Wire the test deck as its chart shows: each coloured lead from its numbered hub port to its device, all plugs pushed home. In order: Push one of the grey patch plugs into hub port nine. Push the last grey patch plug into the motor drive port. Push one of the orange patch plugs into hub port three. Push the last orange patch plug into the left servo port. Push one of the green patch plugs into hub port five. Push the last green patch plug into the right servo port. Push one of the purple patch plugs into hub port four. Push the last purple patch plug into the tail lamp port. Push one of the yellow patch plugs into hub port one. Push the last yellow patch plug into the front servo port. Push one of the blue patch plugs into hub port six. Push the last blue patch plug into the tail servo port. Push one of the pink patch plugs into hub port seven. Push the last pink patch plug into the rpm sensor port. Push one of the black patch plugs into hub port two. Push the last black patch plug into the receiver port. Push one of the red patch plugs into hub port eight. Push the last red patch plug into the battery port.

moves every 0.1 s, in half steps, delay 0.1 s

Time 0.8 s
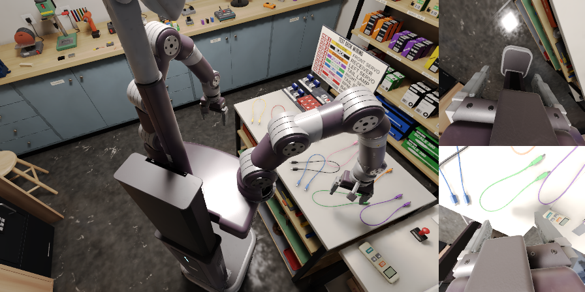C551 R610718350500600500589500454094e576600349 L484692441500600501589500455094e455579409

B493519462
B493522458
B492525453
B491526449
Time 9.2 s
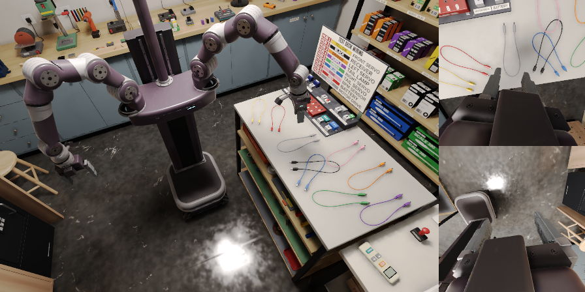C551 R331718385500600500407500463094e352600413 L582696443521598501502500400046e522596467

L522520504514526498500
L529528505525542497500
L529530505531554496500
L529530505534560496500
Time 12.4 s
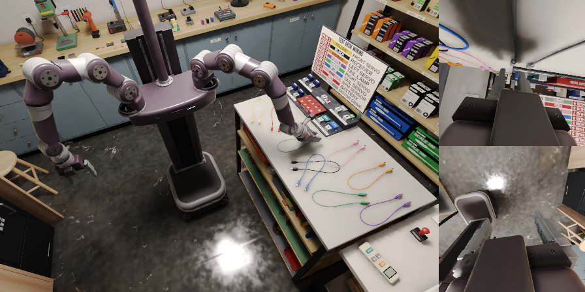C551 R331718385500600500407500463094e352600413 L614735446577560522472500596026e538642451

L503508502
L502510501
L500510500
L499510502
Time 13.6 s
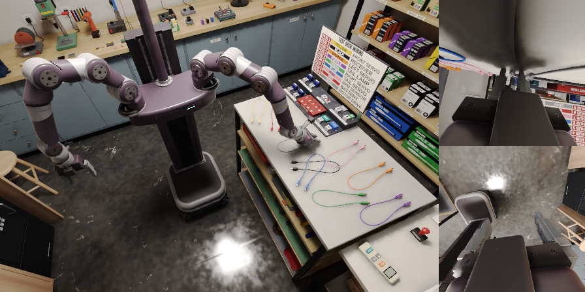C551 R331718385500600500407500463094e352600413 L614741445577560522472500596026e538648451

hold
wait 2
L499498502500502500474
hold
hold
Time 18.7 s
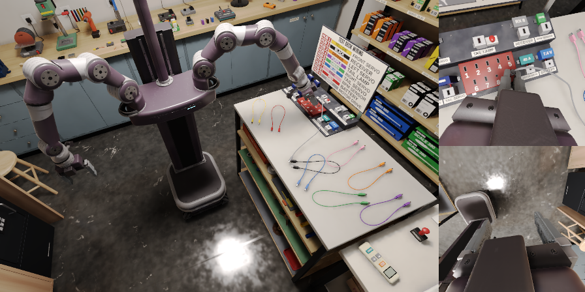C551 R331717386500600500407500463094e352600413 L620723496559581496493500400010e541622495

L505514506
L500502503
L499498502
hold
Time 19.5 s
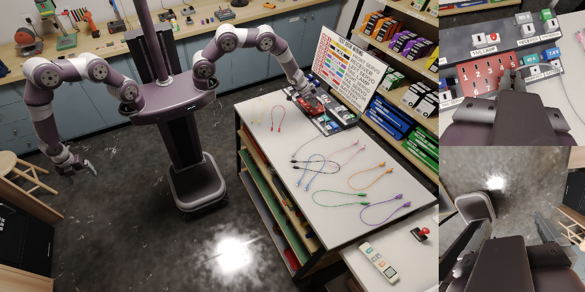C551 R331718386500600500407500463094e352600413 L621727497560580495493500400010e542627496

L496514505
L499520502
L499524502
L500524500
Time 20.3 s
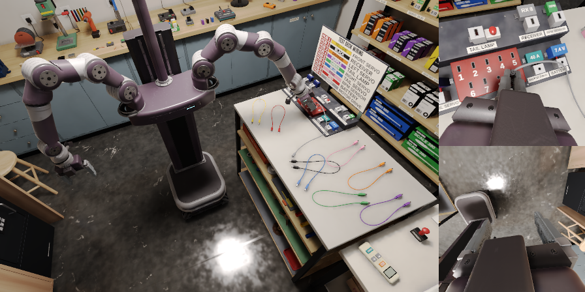C551 R330718386500600500407500463094e352600413 L620732498561579496493500400010e542634496

L499522502
L499520502
L499518502
L499520502
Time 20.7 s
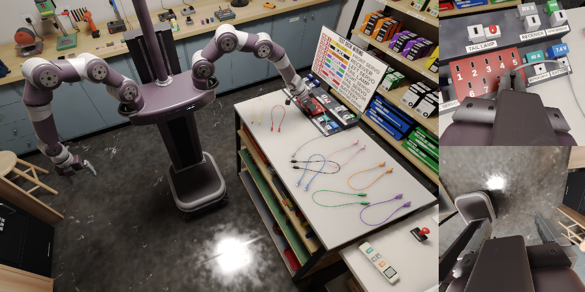C551 R330718386500600500407500463094e352600413 L620733498562579496493500400010e541636496

L499524502
hold
L499526502
hold
hold
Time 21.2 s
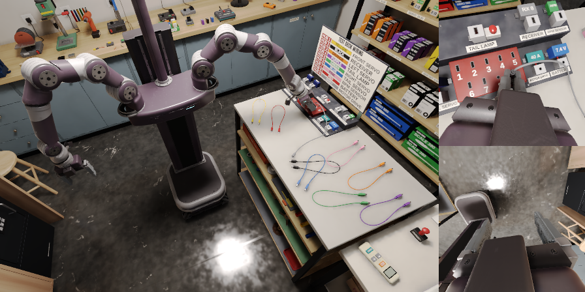C551 R330718386500600500407500463094e352600413 L620733498562578496493500400010e541636496

L499520502
L499506502
L499498502
hold
hold
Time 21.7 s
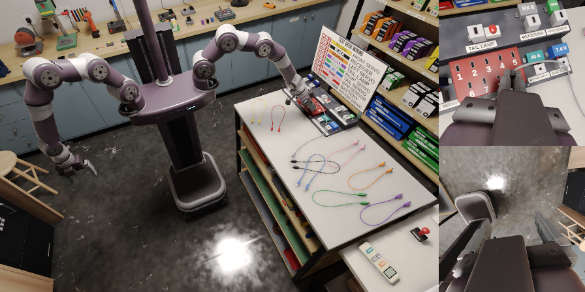C551 R331717386500600500407500463094e352600413 L620733498560580496493500400010e541634496

hold
hold
L499500502500500500510
L499500502500500500508
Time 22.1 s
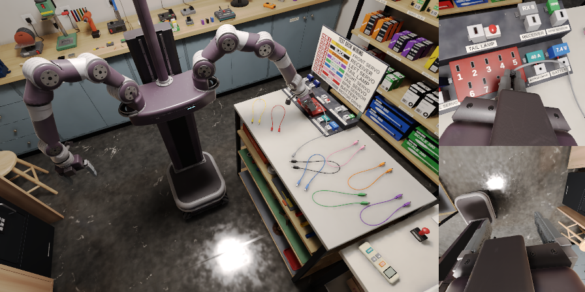C551 R331717386500600500407500463094e352600413 L620733498560580496493500400010e542634496

hold
hold
hold
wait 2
L492484501
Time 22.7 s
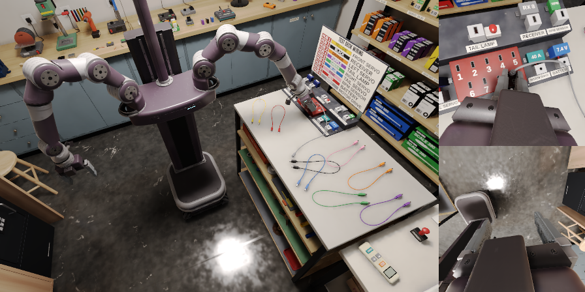C551 R331717386500600500407500463094e352600413 L620734498560580496493500400018e542635496

L480462503
L464436500
L451416495
L443414479503502502500
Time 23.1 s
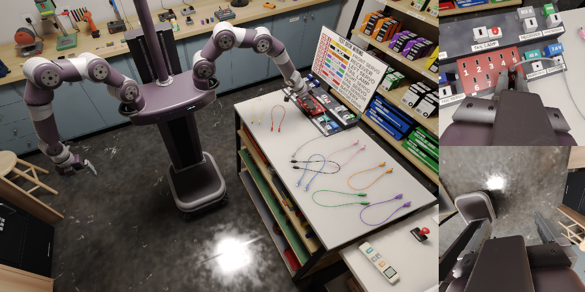C551 R331717386500600500407499463094e352600413 L616726498560580496493500400018e538627496

L438422460508504503500
L439434438511508506500
L439446422513512510500
L440456414515516514500
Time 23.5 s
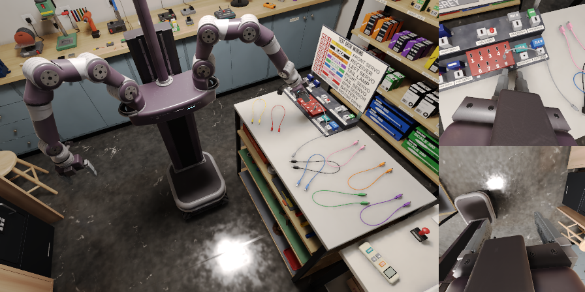C551 R331718386500600500407500463094e352600413 L604709490559581498490505401018e523612491

L441462409515518517500
L445464407513522520500
L445468407509526522500
L447472408506530525500
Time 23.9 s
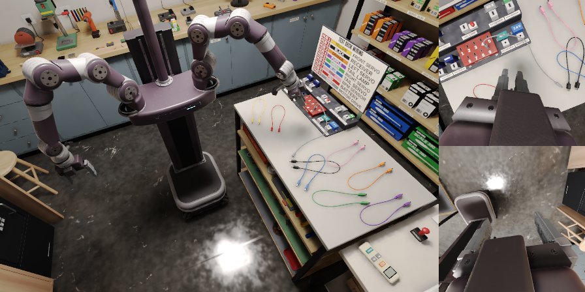C551 R331718386500600500407500463094e352600413 L592700471550586500477514404018e515602482

L449472412503532525500
L447472411499532524500
L447472408496532525500
L450472414496530522500
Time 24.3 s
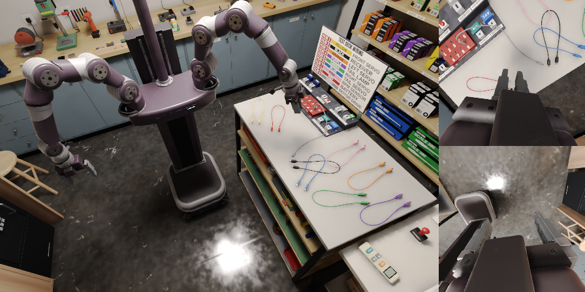C551 R331718385500600500407500463094e352600413 L581694451534594494455511411018e514594475

L456474423494524518500
L467480442496518512500
L478486460497510508500
L487492477496506505500
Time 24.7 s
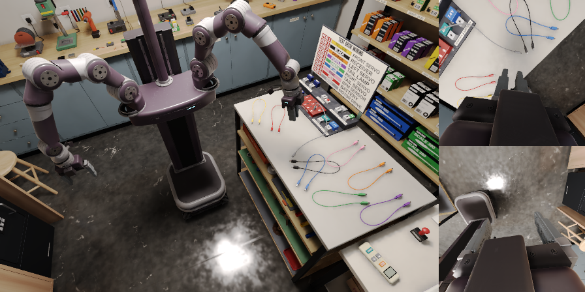C551 R331718385500600500407500463094e352600413 L573689435521597487439502421018e512592470

hold
hold
hold
L504506498503512492528
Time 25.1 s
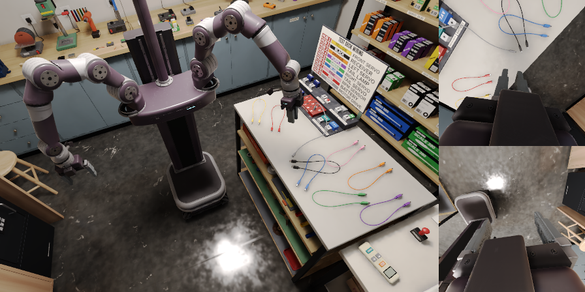C551 R331718385500600500407500463094e352600413 L571688432519597485437500422018e512592469

L509514495506526482500
L510522493506540472500
L513524493510552465500
L513522493512558461500
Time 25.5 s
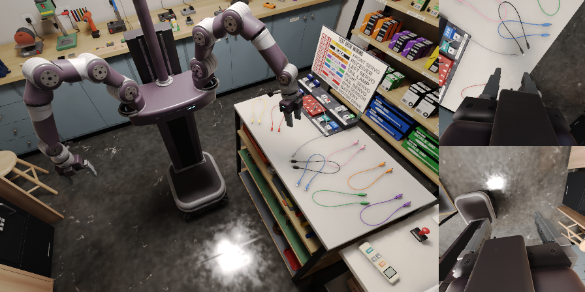C551 R331718385500600500407500463094e352600413 L573691430527595484425511435046e512593468

L513518493509558462500
L510518493508558463500
L509514495510556465500
L506514495510556465500
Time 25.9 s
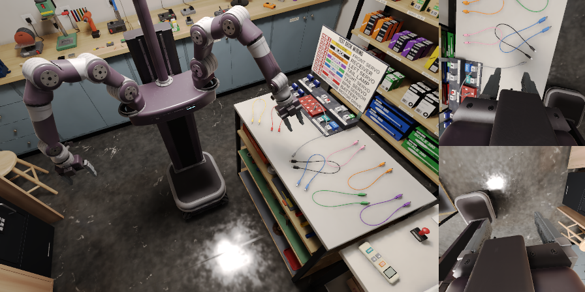C551 R331718385500600500407500463094e352600413 L576696428544587477412538473046e510596468

L506514495510556465500
L508514496510556465500
L508516496508558463500
L508516496507558462500e500542520
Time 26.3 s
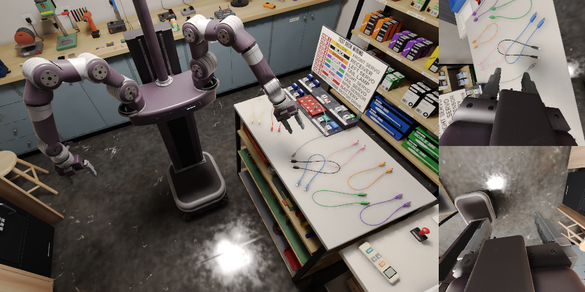C551 R331718386500600500407500463094e352600413 L577699427553576463422561513046e505607473

L508516496508560461500e517530513
L508518496508558461500e532522507
L507518498507558462500e541524506
L506518499505558461500e545528510
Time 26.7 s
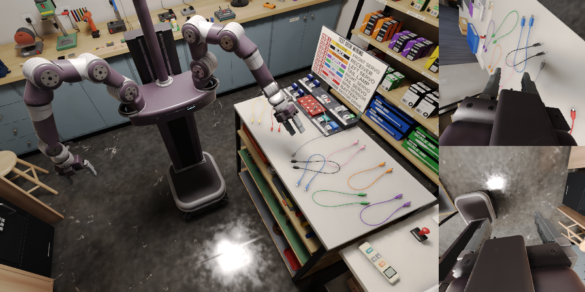C551 R331718386500600500407500463094e352600413 L579703425552565445455576546046e508614476

L504518498503558460500e546534513
Re500502500 L504518498502558458500e543546516
L504518498500558457500
L501520498501558456500
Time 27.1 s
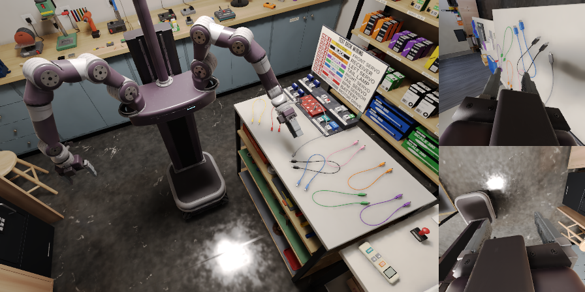C551 R331718385500600500407500463094e352600413 L580708424542553426503580560046e517621479

L500522500501556456500
L502520501501556456500
L502520501499556456500
L500520500500554454500
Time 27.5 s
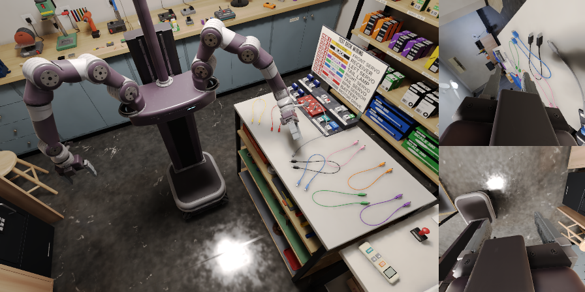C551 R331718386500600500407500463094e352600413 L580712424523545414553569550046e526632482

L499522502500554454500
L499522502501556456500
L499522502503554457500
L497524500501556456500
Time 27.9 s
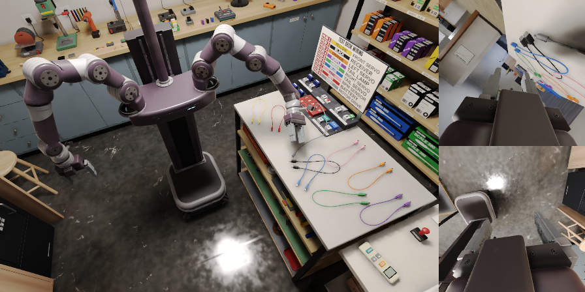C551 R331718386500600500407500463094e352600413 L580718424499542409587544520046e534644483

L497526500502558458500
L499530502504558462500
L499534502505556464500
Re498500499 L498540503506550469500e527546478
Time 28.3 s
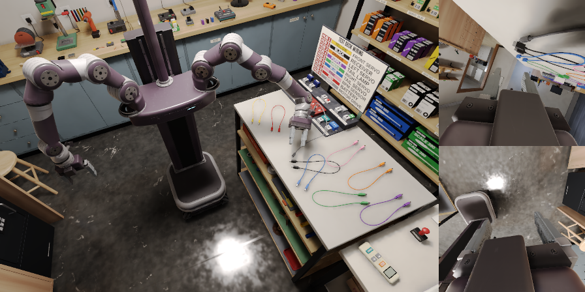C551 R331718386500600500407500463094e352600413 L580724424475549417597515479046e540655481

Re497500498 L496540502504540478500e526540480
Re497500498 L497538500501522488500e517532488
L500532500
L499516502
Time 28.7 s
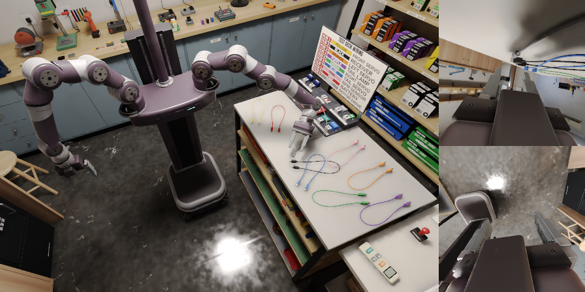C551 R331718385500600500407500463094e352600412 L580733424460557428587500452046e545665477

hold
hold
hold
L502498501500500500483
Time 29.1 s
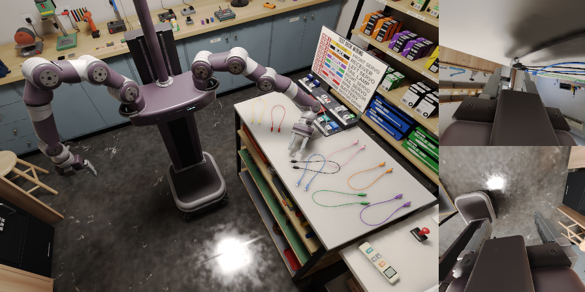C551 R331718386500600500407500463094e352600412 L580735424460557428588500452046e545667477

L504502501
L506504502500502500500
L503508502
L500510500
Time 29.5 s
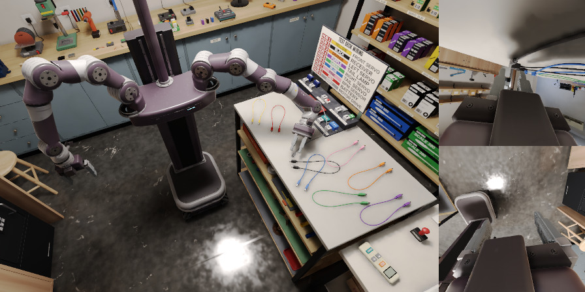C551 R331718386500600500407500463094e352600412 L581736424460557429587500451029e546669477

L499510502
L499508502
Re498500499 L499510502e504504498
L499510502
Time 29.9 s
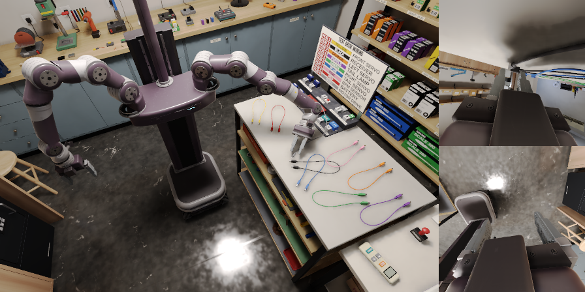C551 R331718385500600500407500463094e352600412 L581738424460557429587500451029e546672477

L499508502
L499510502
L499510502
L499510502
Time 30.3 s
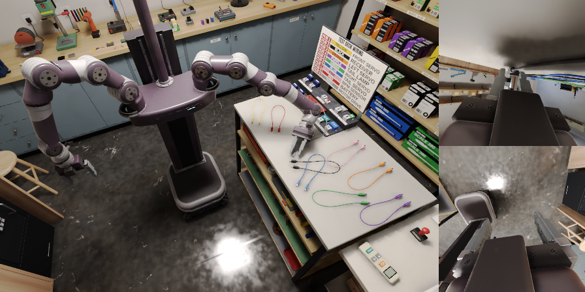C551 R331718385500600500407500463094e352600412 L581741424460557429587500451029e546673477

L499508502
L499498502
hold
hold
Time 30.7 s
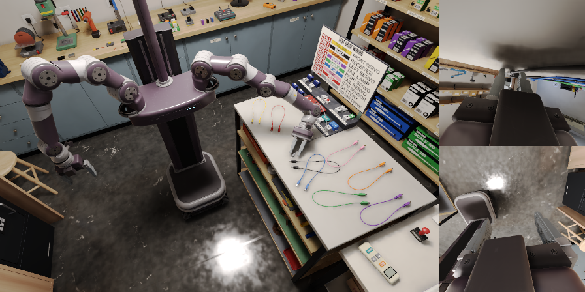C551 R331718386500600500407500463094e352600412 L581741424460557428587500451029e546675477

hold
hold
hold
L498498499500500500471
hold
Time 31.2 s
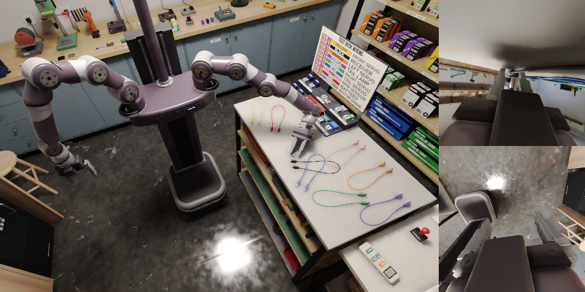C551 R331718386500600500407500463094e352600412 L581741424460557429587500451029e546674477

hold
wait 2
L497494500
L497474500
L499450502502498501500
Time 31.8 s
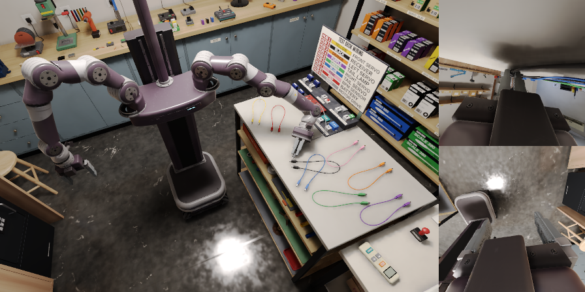C551 R331718386500600500407500463094e352600412 L581741424460557429587500451010e546674477

L500430503510482513500
L500422503518464526500
L502424507520454533500
L507432510522450537500
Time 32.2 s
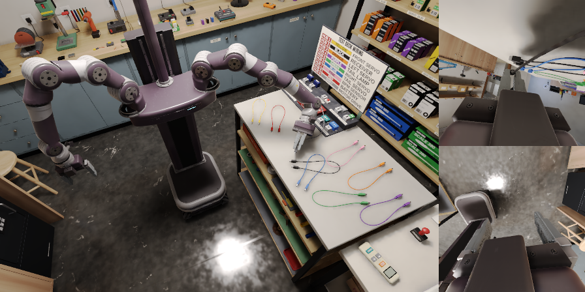C551 R331718386500600500407500463094e352600412 L581729424465558427593512464010e546657477

L512442514521446539500
L515452519521446539500
L520460526518446539500
L522468530515446539500
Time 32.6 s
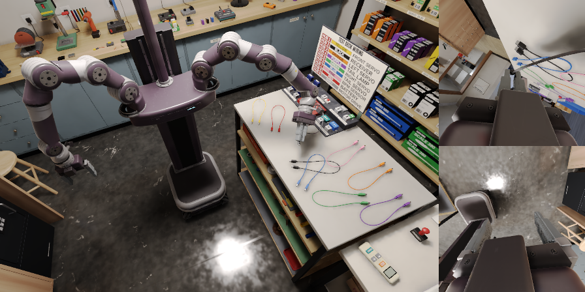C551 R331718385500600500407500463094e352600412 L583716426478561424591540506010e543639480

L524474531514444541500
L524478531512444540500
L524484531511444539500
L526488532511444539500
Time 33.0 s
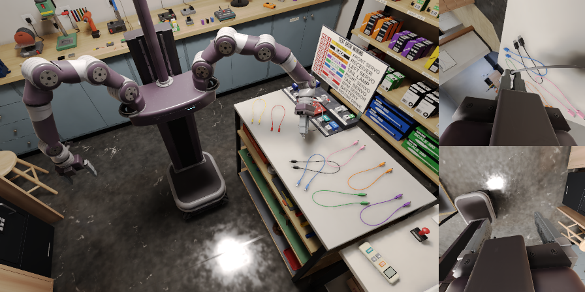C551 R331718386500600500407500463094e352600412 L588711433491563423565562544010e541630484

L524490531508444539500
L524490531506442538500
L526492532503442538500
L524494531503444538500
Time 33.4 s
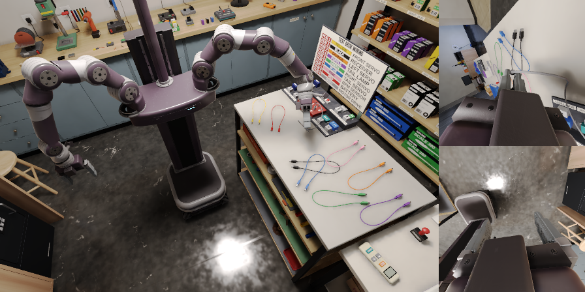C551 R331718386500600500407500463094e352600412 L594708440505567426519572566010e540624487

L522494530502442537500
L524496531499440537500
L524496531498442536500
L524496531498442536500
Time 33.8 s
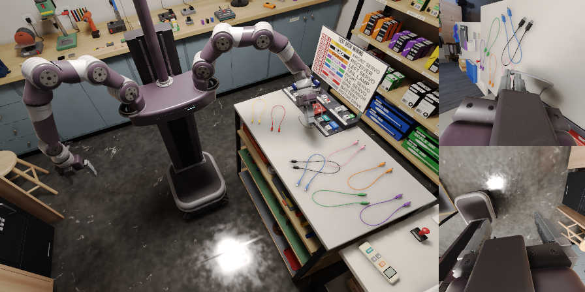C551 R331718386500600500407500463094e352600412 L599708446518569430470571563010e539620489

L524498531496440535500
L524500531494438534500
L524498531493440532500
L524498531493440532500
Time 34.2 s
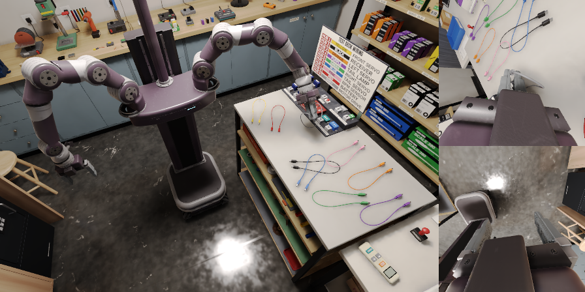C551 R331718386500600500407500463094e352600412 L604707453529573438429560536010e538617490

L526500532491440531500
L524500534491440528500
L526500535489440527500
L528502536489438527500
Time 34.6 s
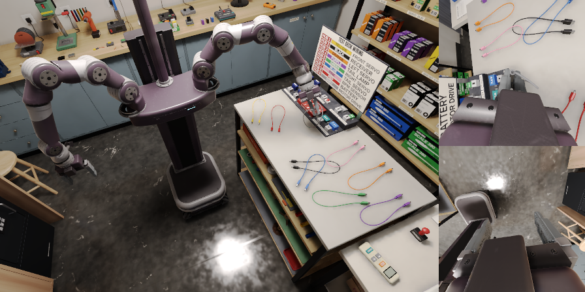C551 R331718386500600500407500463094e352600412 L609707460538576447409542495010e539615491

L528504536488438526500
L529504538486438525500
L532508540486438522500
L534512544487438520500
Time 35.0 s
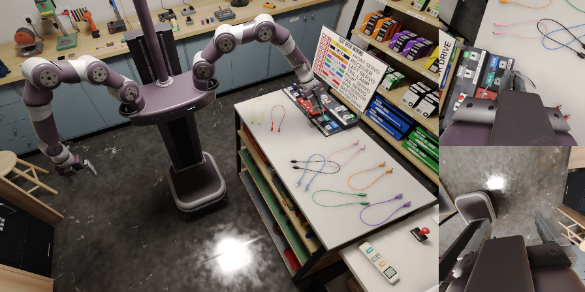C551 R331718386500600500407500463094e352600412 L616708468545579458416522450010e541614492

L536522548485438519500
L536538548485442516500
L527560534490462510500
L515572519498484503500
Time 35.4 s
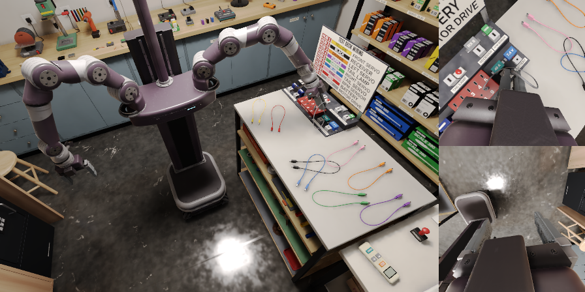C551 R331718386500600500407500463094e352600412 L623714478550582471445503417010e545619493

L505562509500494500500
L500540503
L497518500
hold
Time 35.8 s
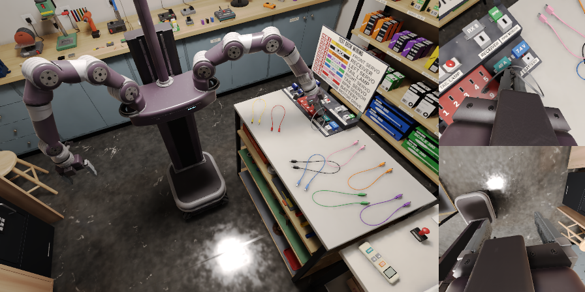C551 R331717386500600500407500463094e352600412 L626727481550582473452501412010e549629494

hold
hold
L500500500
L499504502
L499510502498500499500
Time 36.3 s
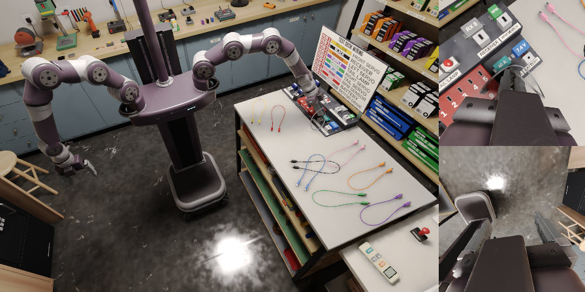C551 R331718386500600500407500463094e352600412 L625728480550582473452501412010e549630494

L499516502
L499522502
L499522502
L499522502
